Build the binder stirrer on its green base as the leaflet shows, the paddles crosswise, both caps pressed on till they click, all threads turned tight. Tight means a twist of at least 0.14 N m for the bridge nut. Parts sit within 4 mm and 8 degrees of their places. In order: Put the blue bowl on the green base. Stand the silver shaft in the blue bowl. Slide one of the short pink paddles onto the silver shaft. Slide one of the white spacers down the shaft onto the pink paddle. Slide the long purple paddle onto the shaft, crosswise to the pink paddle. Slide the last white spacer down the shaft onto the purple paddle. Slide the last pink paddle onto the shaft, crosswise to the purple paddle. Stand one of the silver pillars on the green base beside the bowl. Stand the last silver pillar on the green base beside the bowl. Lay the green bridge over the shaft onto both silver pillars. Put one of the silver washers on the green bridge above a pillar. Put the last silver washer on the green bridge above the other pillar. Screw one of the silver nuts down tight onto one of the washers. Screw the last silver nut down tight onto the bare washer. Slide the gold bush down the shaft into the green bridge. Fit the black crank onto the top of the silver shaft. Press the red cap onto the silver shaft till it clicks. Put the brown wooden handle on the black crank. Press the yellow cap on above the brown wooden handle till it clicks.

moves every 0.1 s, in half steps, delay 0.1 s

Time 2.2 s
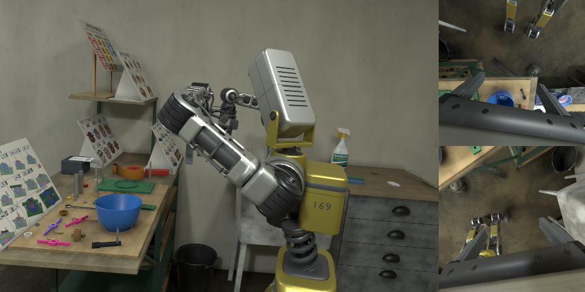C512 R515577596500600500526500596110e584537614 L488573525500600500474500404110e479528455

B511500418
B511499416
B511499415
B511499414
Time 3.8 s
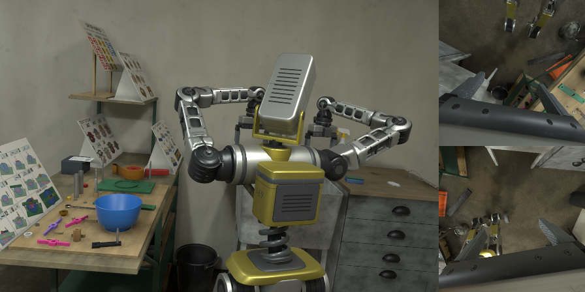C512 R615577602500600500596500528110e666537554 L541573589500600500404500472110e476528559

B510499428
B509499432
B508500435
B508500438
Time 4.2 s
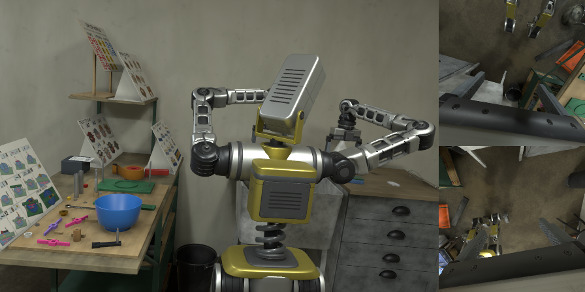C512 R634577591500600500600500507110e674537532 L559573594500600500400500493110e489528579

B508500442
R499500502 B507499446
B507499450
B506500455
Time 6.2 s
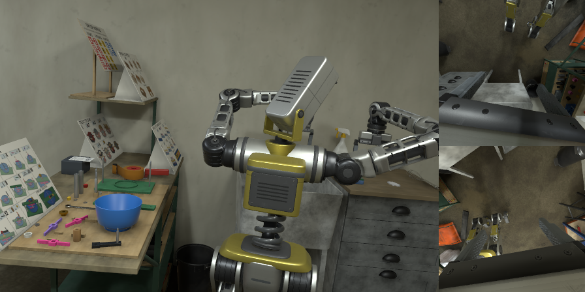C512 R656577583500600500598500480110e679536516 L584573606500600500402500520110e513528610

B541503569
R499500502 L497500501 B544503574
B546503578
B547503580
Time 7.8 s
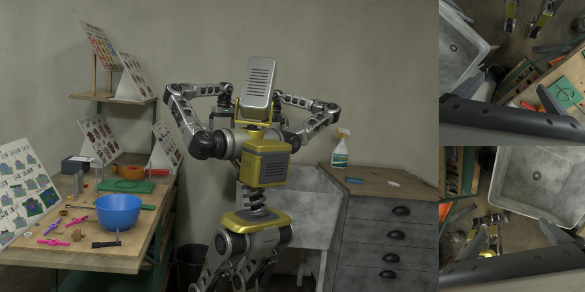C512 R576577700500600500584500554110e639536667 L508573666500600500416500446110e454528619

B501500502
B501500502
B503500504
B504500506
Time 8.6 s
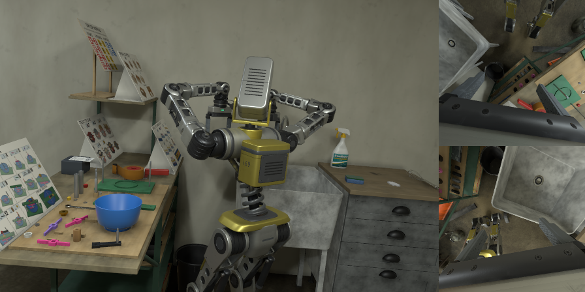C512 R570577703500600500582500557110e634536673 L504573667500600500418500443110e452528619

B508500513
B508500514
B509500515
B510500516
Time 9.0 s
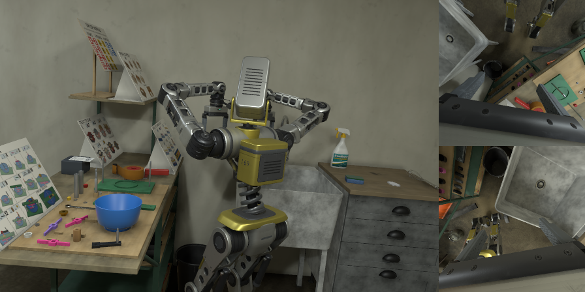C512 R564577707500600500580500560110e629536679 L499573668500600500420500440110e449528618

B510500517
B510500518
B510500518
B511500517
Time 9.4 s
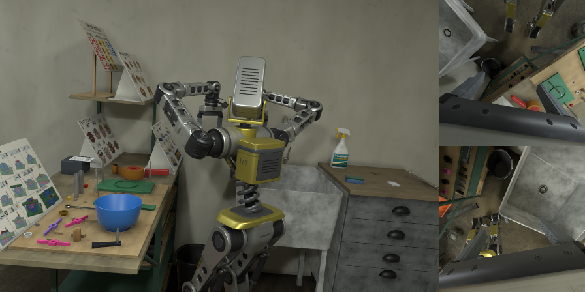C512 R556577711500600500577500564110e622536687 L493573669500600500423500436110e445528616

B511500517
B510500517
B510501517
B510501517
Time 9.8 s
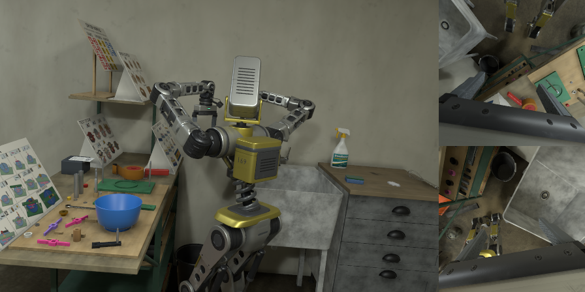C512 R547577716500600500573500568110e614536695 L486573670500600500427500432110e441528615

B509500516
B509500515
B508500514
B508500513
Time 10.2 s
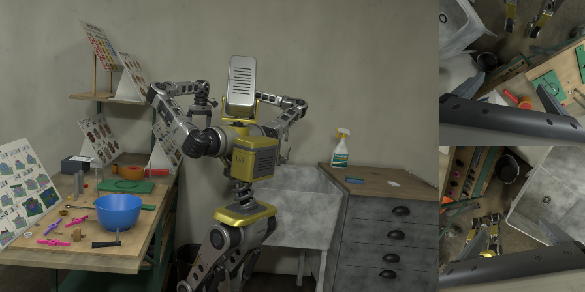C512 R538577719500600500570500571110e607536701 L480573671500600500430500429110e438528613

B507500512
B506500510
B505500508
B504500507
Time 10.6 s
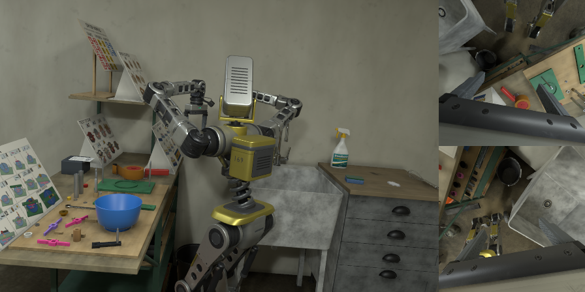C512 R532577721500600500567500574110e601536706 L475573671500600500433500426110e435528612

B503500506
B502500504
hold
hold
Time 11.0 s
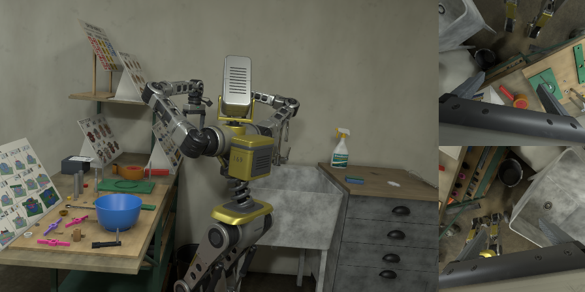C512 R529577722500600500566500575110e598536708 L473573671500600500434500425110e434528611

B501500501
B501500502
B502500503
B502500503
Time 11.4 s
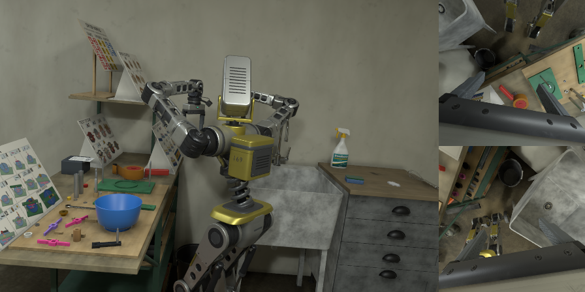C512 R528577722500600500566500575110e597536709 L473573671500600500434500425110e434528611

B503500504
B503500505
B503500506
B503500506
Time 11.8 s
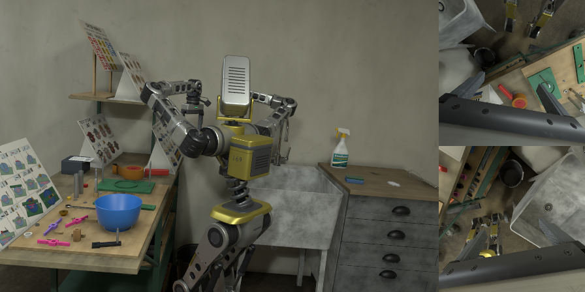C512 R525577723500600500565500576110e595536710 L471573671500600500435500424110e433528611

B504500507
B505500508
B505500508
B505500508
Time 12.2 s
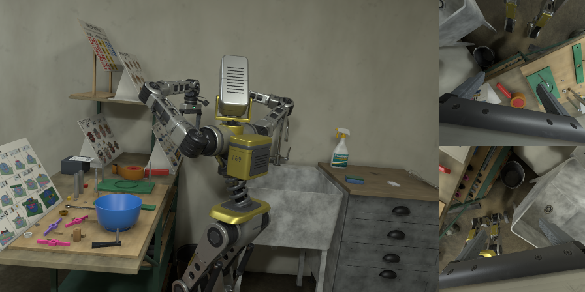C512 R521577724500600500563500578110e592536713 L468573671500600500437500422110e431528610

B505500508
B505500509
B505500509
B505500509
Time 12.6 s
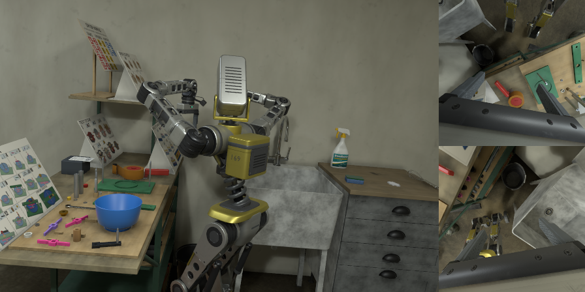C512 R517577725500600500561500579110e588536716 L465573671500600500439500421110e430528609

B505500508
B505500508
B505500508
B505500508
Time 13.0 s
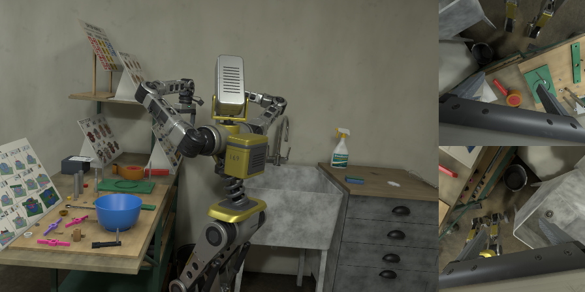C512 R512577727500600500559500581110e583536719 L462573671500600500441500419110e428528608

B505500508
B504500507
B504500507
B503500506
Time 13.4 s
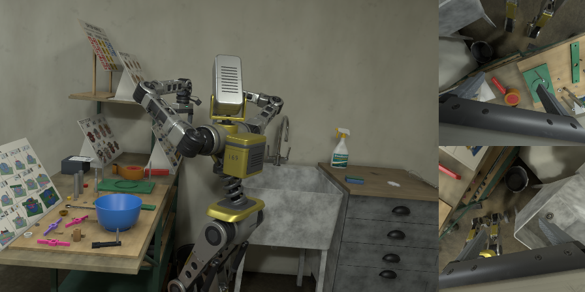C512 R508577727500600500557500582110e579536721 L459573670500600500443500418110e426528607

B503500505
B502500504
B502500503
B502500503
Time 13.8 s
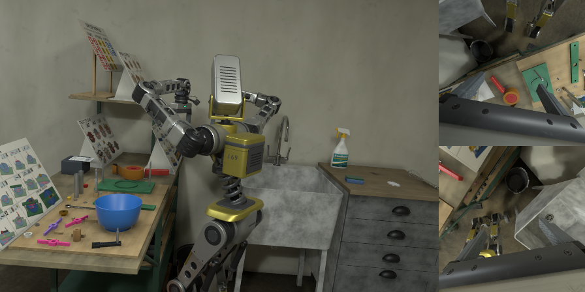C512 R505577728500600500556500583110e576536723 L457573670500600500444500417110e426528606

hold
hold
hold
hold
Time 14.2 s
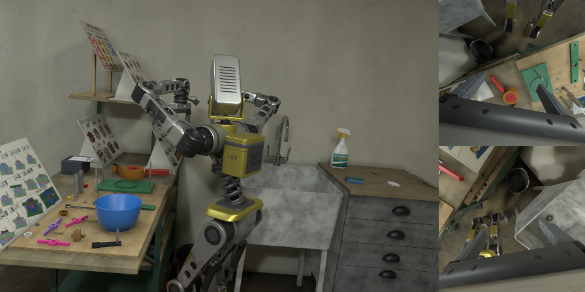C512 R505577728500600500556500583110e575536723 L456573670500600500444500417110e425528606

hold
L482504495500498500500
L461506486500496500495
L435512475500492500500
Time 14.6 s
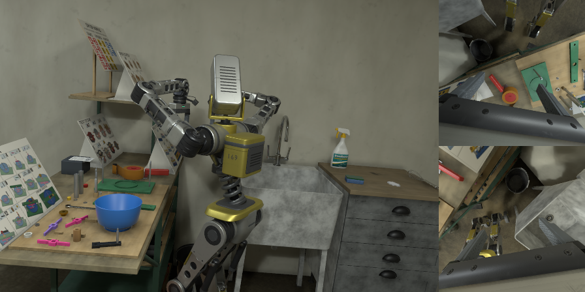C512 R505577728500600500556500583110e575536723 L454573669500600500445500416109e425528605

L413516467500490500496
L402518459501488503500
L398520454501486503496e468520434
L397522449501484503500e472520432
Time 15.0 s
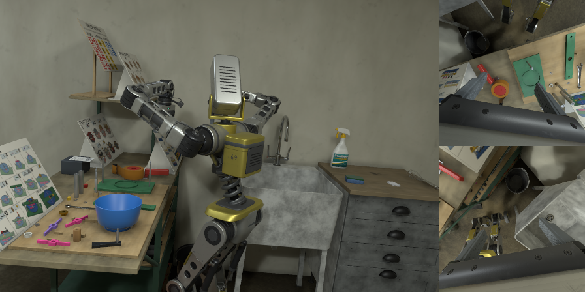C512 R505577728500600500556500583110e575536723 L435577662499600500452500412097e417532595

L398522444501484503495e474524431
L401524439500484500500e479526432
L406526435499482502494e483526433
L409526430501482503500e487524430
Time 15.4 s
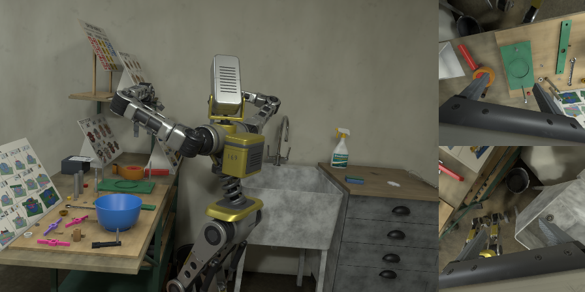C512 R505577728500600500556500583110e575536723 L413582650499600501463500407086e411537580

L417526423501482503494
L424530416501480503500
L433532410501478503494
L445532404501478503500
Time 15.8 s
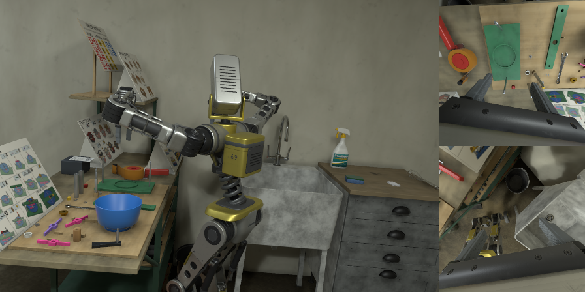C512 R505577728500600500556500583110e575536723 L396588633497600501477500403074e409543564

L457532397499478504494
L473532391498478503500
L487534389499478502494e535532407
L501534389499478502500e543532409
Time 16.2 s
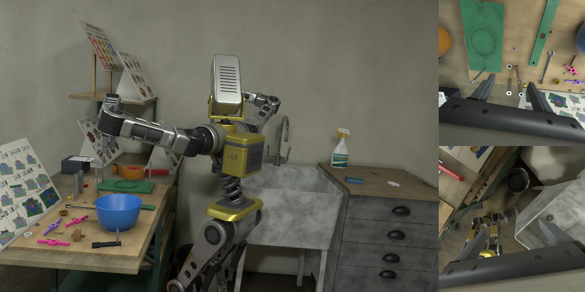C512 R505577728500600500556500583110e575536723 L387595610495600500493500400062e412551545

L513530390501480503495
L526530392499480502500
L535530393499480502495
L544528397499482502500
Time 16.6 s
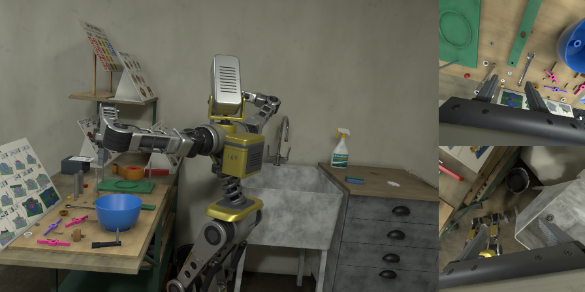C512 R505577728500600500556500583110e575536723 L391602587493600500509500400052e423560525

L550528399499482502495
L556528400499484502500
L561528404497484501496
L566526407498486499500e613542456
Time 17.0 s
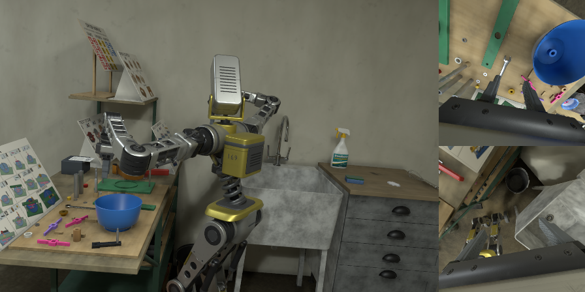C512 R505577728500600500556500583110e575536723 L402608565491600499521501402043e442573509

L568526411500486500497e632516460
L568524416499486502500e637492470
L563522427497488501500e626474482
L546518447498492499500
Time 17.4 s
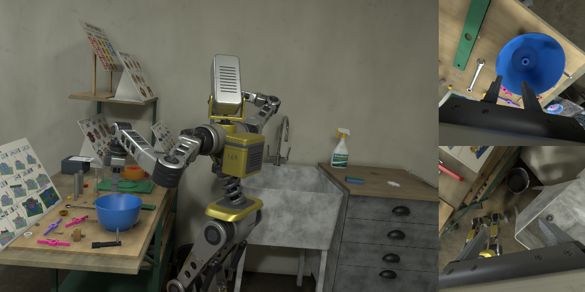C512 R505577728500600500556500583110e575536723 L416614546490599497531501405040e469578500

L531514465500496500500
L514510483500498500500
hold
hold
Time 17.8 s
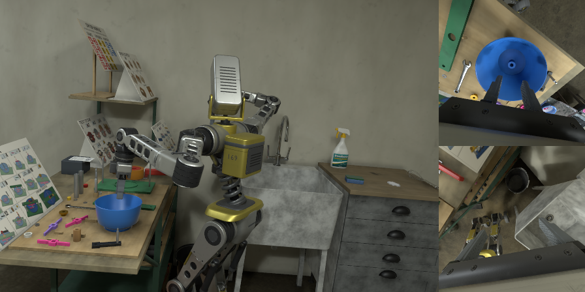C512 R505577728500600500556500583110e575536723 L422616539490599497534500406040e484576500

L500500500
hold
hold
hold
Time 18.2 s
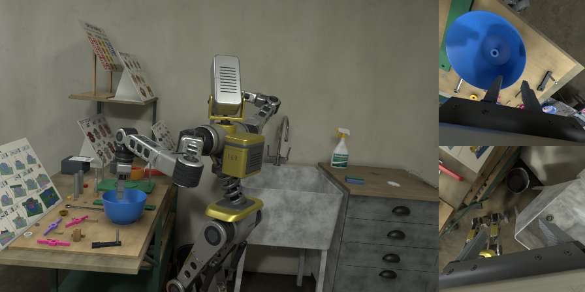C512 R505577728500600500556500583110e575536723 L422616539491600497534500406040e484576500

hold
hold
L492500504500490500500
L483498510501478498500e473478496
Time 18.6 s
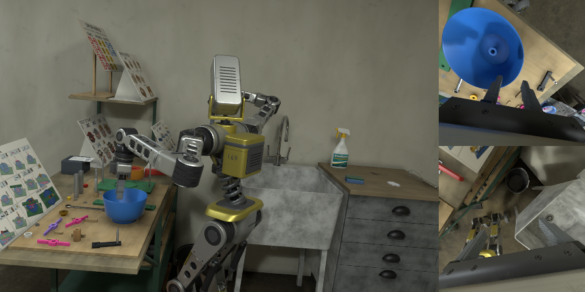C512 R505577728500600500556500583110e575536723 L421616539491600497535500406040e484576500

L477496516502464497500e458464498
L475494522502452497500e451474498
L477494526502444497500e446490501
L482496526502442497500e449496504
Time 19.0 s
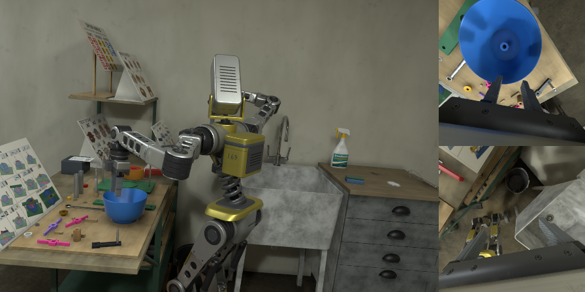C512 R505577728500600500556500583110e575536723 L417615543494600496561500421040e476571499

L489496526504440498500e461496504
L501496527504440498500e471494504
L511496527504440498500e484498501
L516498526504442498500e489500502
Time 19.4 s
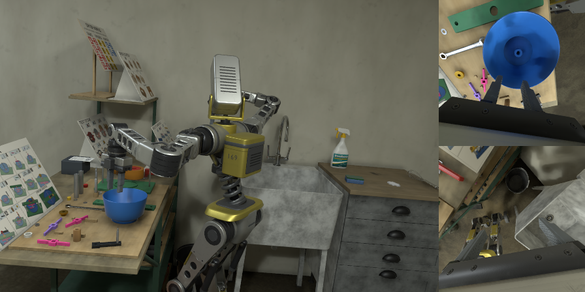C512 R505577728500600500556500583110e575536723 L415614549498600496589500455040e467570500

L523502526506444499500
L527506524504448501500
L526510518503458499500
L521512515503470499500
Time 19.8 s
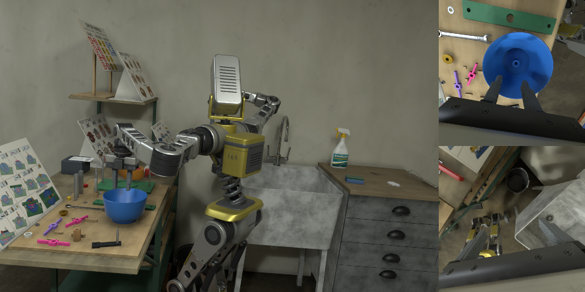C512 R505577728500600500556500583110e575536723 L420615554500600499600500493040e467570500

L512508508503484499500
L503504502
hold
hold
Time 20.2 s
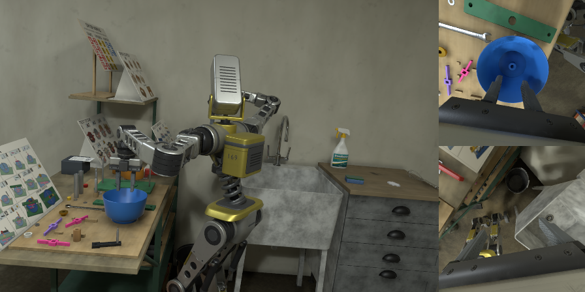C512 R505577728500600500556500583110e575536723 L423617556500600500600500504040e468569500

hold
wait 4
L491500499497490501500
L481500496497478501500
L473500494496466499500e473500503
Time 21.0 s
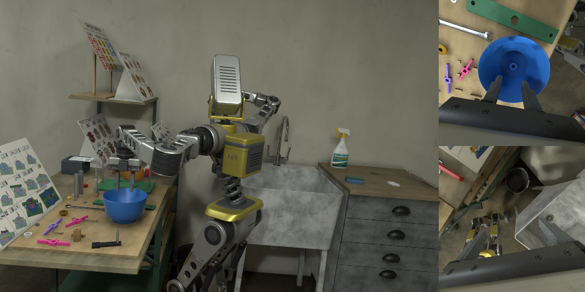C512 R505577728500600500556500583110e575536723 L421617555500600499600500509040e467569500

L470498494496456499500e468500505
L476498496494448498500e471500507
L485500497494446498500e475498505
L499500502495446497500
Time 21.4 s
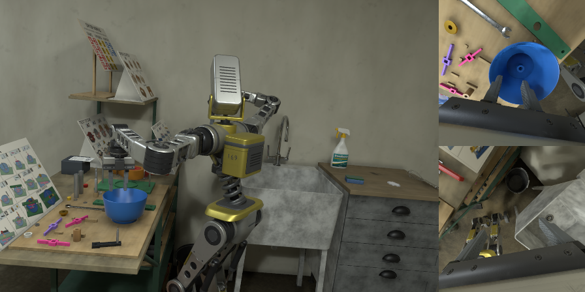C512 R505577728500600500556500583110e575536723 L416616554502600496591500541040e461569501

L510500507495446497500
L522500510495450497500
L529500510497454498500
L529498510498462499500
